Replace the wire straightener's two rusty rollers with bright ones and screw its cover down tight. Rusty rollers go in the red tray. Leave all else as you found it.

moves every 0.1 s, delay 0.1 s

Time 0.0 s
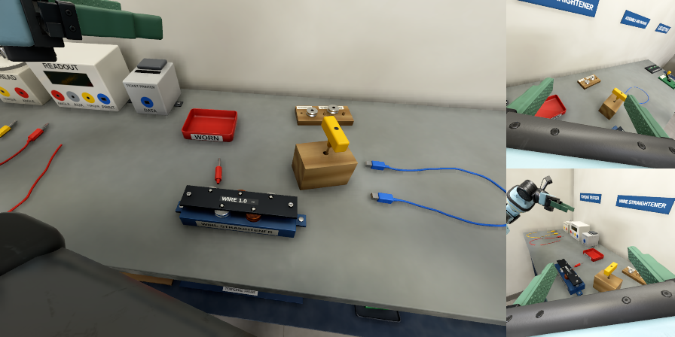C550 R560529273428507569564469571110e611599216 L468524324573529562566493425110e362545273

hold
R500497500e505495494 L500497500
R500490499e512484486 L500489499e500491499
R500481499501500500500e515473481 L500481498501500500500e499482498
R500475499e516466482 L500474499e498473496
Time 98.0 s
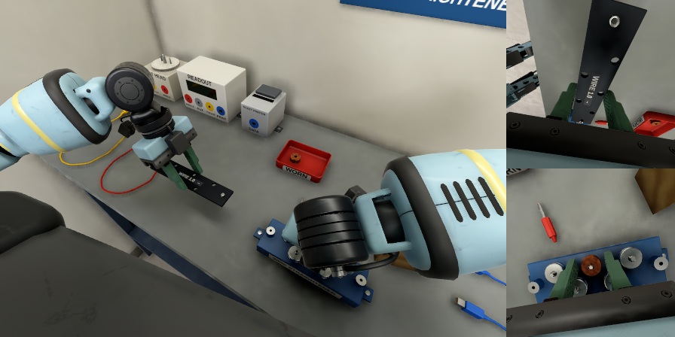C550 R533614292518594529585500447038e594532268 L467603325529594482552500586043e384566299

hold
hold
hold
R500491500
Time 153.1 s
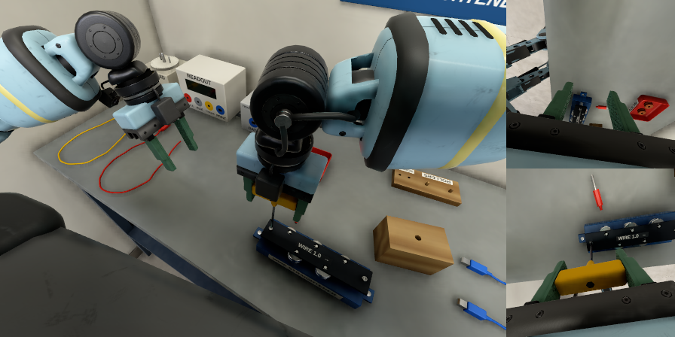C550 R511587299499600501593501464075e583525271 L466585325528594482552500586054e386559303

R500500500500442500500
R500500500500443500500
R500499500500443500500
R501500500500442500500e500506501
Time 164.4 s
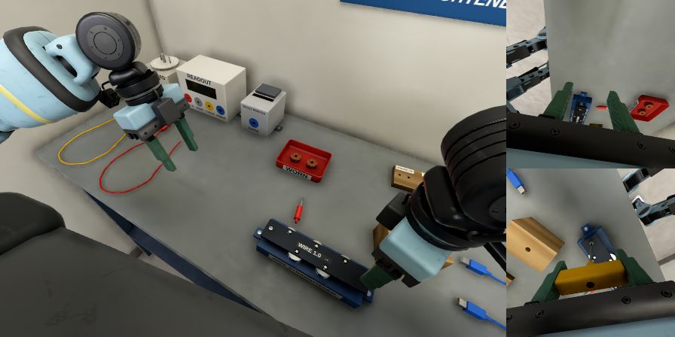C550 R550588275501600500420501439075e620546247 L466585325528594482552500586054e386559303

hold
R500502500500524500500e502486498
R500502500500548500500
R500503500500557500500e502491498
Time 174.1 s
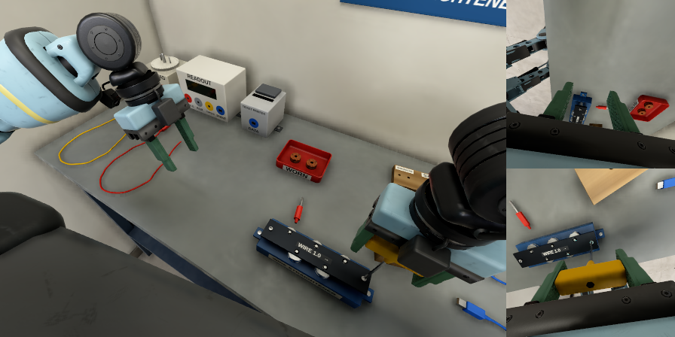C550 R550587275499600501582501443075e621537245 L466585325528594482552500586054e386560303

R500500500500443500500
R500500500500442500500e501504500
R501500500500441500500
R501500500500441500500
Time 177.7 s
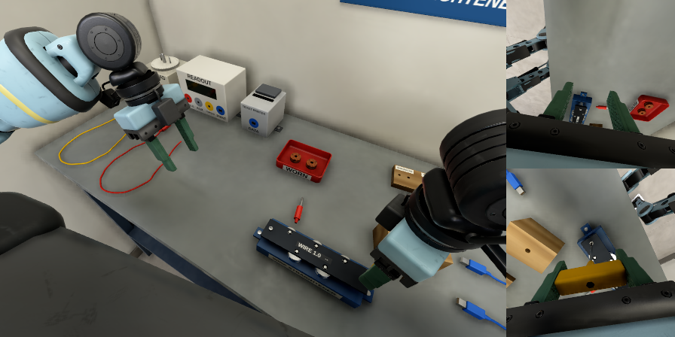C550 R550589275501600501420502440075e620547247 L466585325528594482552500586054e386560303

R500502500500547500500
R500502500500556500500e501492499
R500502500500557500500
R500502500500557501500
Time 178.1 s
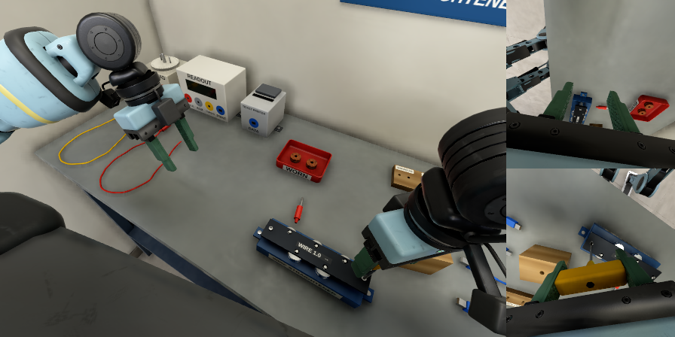C550 R550589275502600500400502491075e620543247 L466585325528594482552500586054e386560303

R500503500500557501500e502498498
R500503500500559500500
R500502500500559500500
R500502500500559500500e500497499
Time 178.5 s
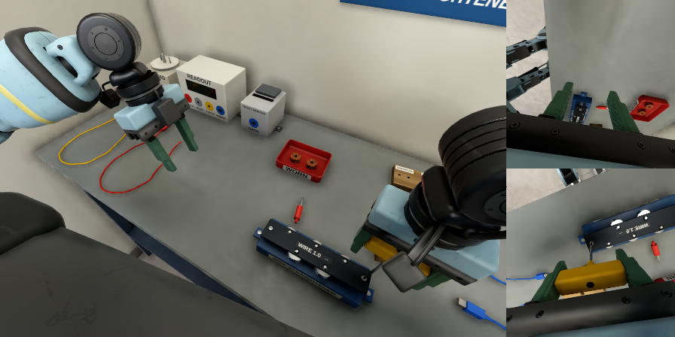C550 R550589275501600499428502570075e621541247 L466585325528594482552500586054e386560303

R500503500500559500500
R500503500501557500500
R500503500501557500500e501498498
R500503500500557500500
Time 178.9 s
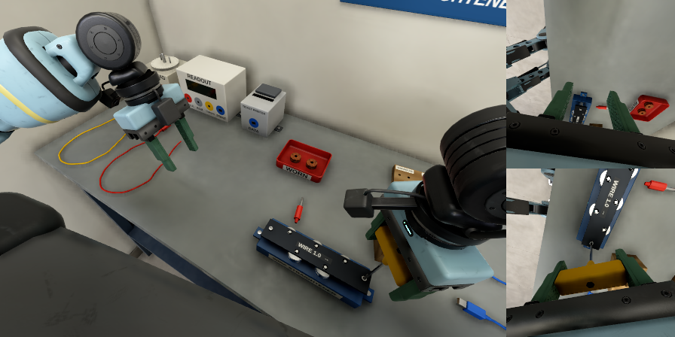C550 R550589275500600499507501600075e621540246 L466585325528594482552500586054e386559303

R500503500500558500500e501496498
R500503500500558500500
R500503500500557500500
R500503500500557500500e500496499
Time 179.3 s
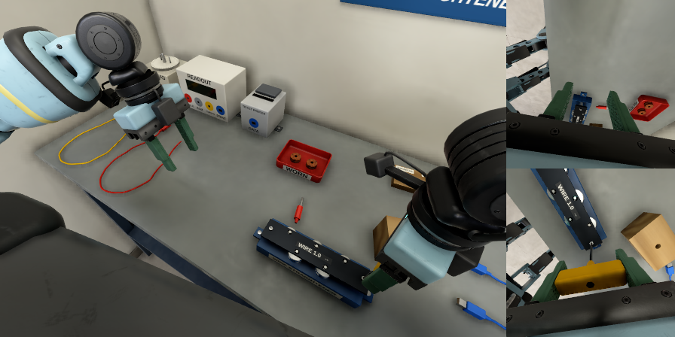C550 R550589275499600499580502560075e622538245 L466585325528594482552500586054e386559303

R500503500500558499500
R500503500500557499500
R500503500500557500500e499496500
R500503501500557500500
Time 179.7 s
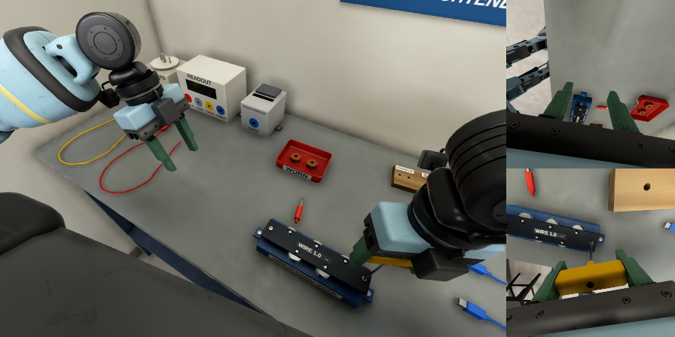C550 R550589275499600501598501479075e622536245 L466585325528594482552500586054e386559303

R500503501499557500500
R500503500499557500500e499494500
R501503500500557500500
R501502500500555500500
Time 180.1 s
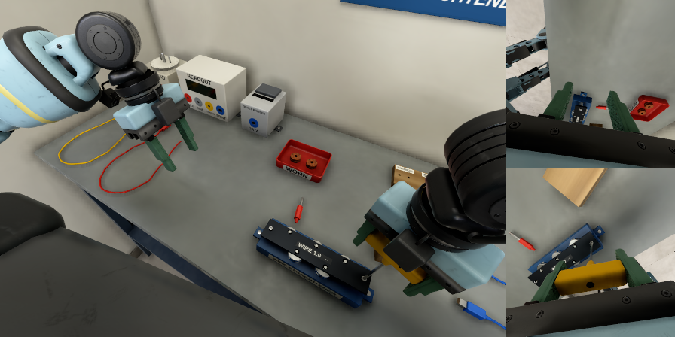C550 R550589275499600501557501418075e621534245 L466585325528594482552500586054e386559303

R500498500500536500500
R500494500500512500500
R500493500500481500500
R500497500500457500500
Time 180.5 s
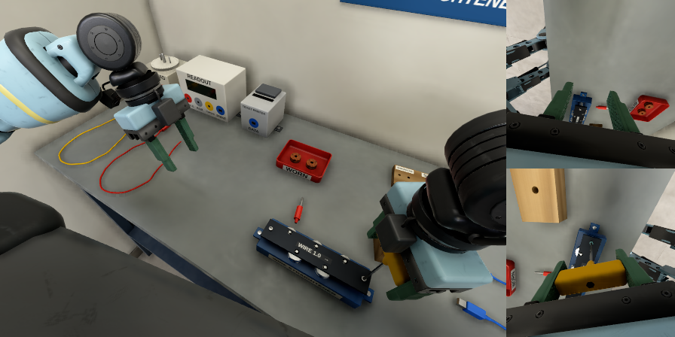C550 R550588275500600502498502400075e621532244 L466585325528594482552501586054e386560303

R500500500500446500500e499504501
R500500500500444500500
R500499500500444500500
R500500499500444500500
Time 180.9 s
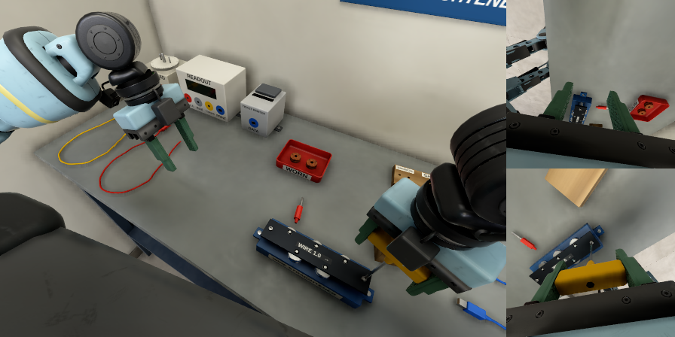C550 R550587275499600501565501424075e621534244 L466585325528594482552500586054e386559303

R500500499500444500500e499504501
R500500500500443500500
R500500500500443500500
R500500500500442500500e500504501
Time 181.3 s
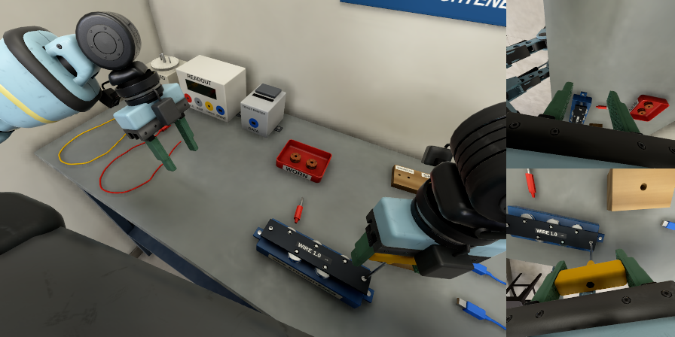C550 R550587275499600500599501488075e621536245 L466585325528594482552500586054e386559303

R500500500500440500500
R500500500500441500500
R500500500500441501500e501505500
R501500500500440501500
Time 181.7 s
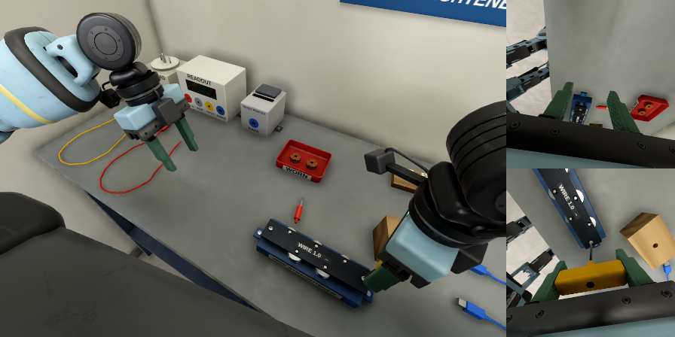C550 R550587275500600499565501576075e621539246 L466585325528594482552500586054e386560303

R501500500500440500500
R500500500500441500500e497503503
R500500500500440500500
R500500500500441500500
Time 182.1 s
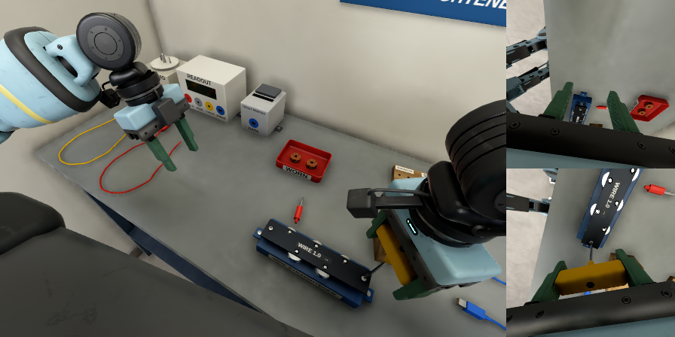C550 R550587275500600499481501598075e621541246 L466585325528594482552500586054e386560303

R500500500500441500500e498503502
R500500501500441500500
R500499501500440500500
R500500500500440500500e500503500
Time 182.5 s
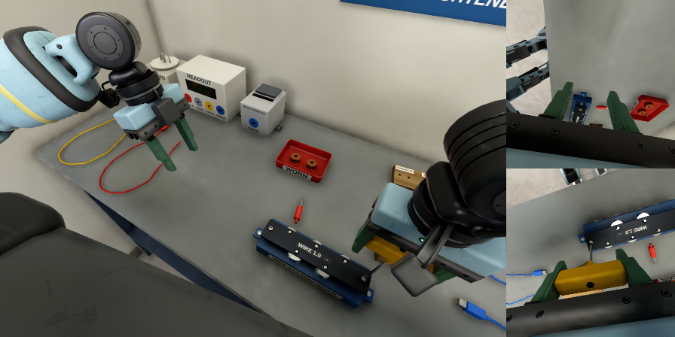C550 R550587275501600499412501547075e620542247 L466585325528594482552500586054e386559303

R500500500500441500500
R500500500500441500500
R499500500500441500500
R499500500500441500500e500502500
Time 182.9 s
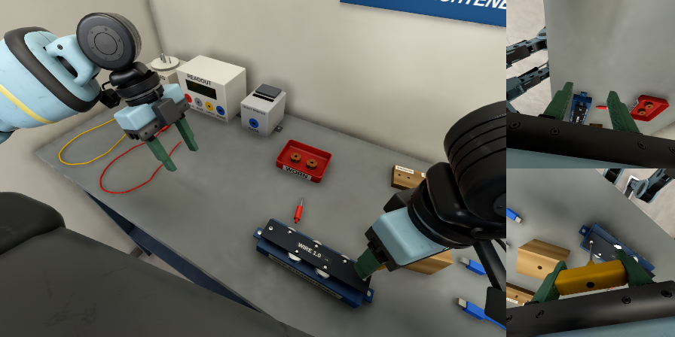C550 R550587275501600500404501472075e620545247 L466585325528594482552500586054e386560303

R500501500500454500500
R500502500500477500500
R500504500
R500506500
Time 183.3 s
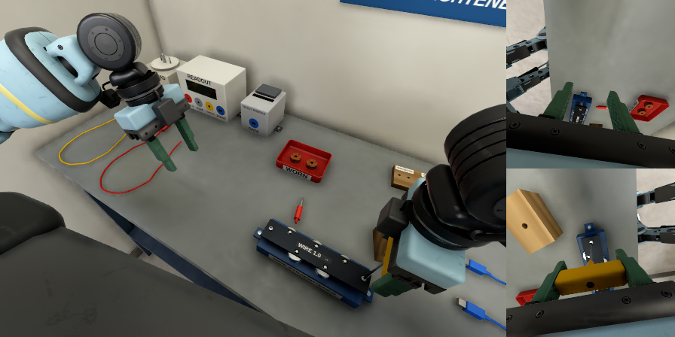C550 R550588275501600501449501414075e620546247 L466585325528594482552500586054e386560303

R500505500
R500503500
hold
hold
R500502500500525500500e502486499
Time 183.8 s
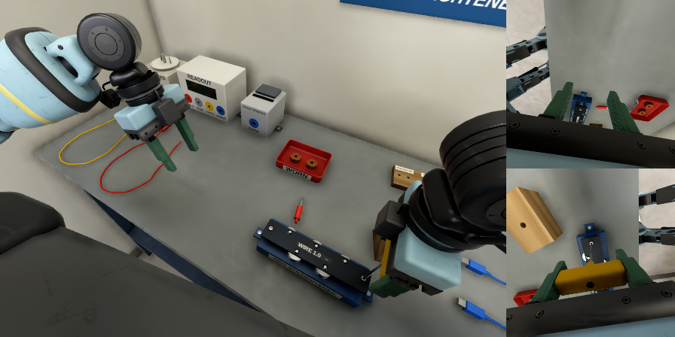C550 R550589275501600501450501413075e620547247 L466585325528594482552500586054e386560303

R500502500500549500500
R500503500500559500500e501491499
R500503500500560500500
R501503500500561501500
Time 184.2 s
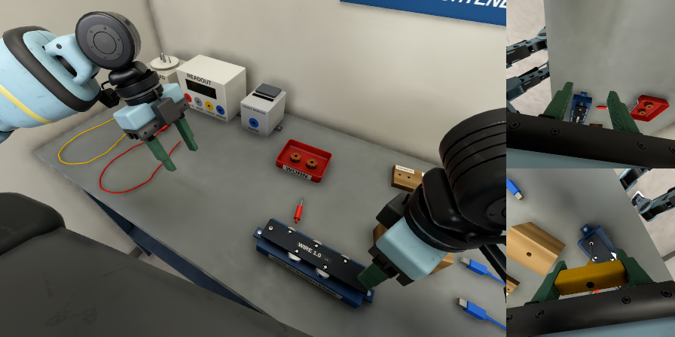C550 R550589275502600501411502454075e620542247 L466585325528594482552500586054e386559303

R501503500500560501500e501497498
R500503500500560500500
R500503500500560500500
R500503500500560500500
